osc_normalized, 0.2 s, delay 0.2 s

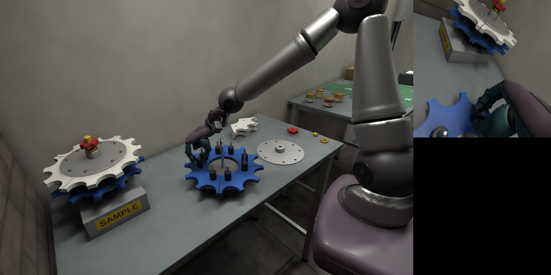R 538 67 948, -1 1 -100, 90 44 0, 14, tips 15 31 124, 24 60 126, 6 61 126, -10 43 56, -22 42 51. Base. Camera 112 516 1374, 57 -67 -48, -79 -61 -8

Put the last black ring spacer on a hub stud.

[0.002, 0.002, 0.007, 0.000, 0.000, 0.000, 1.00, -0.001, -0.061, 0.017, 0.005, 0.038, 0.005, -0.002, 0.037, 0.022, 0.000, 0.000, 0.000, 0.000, 0.000, 0.000, 0.000, 0.000, 0.000]
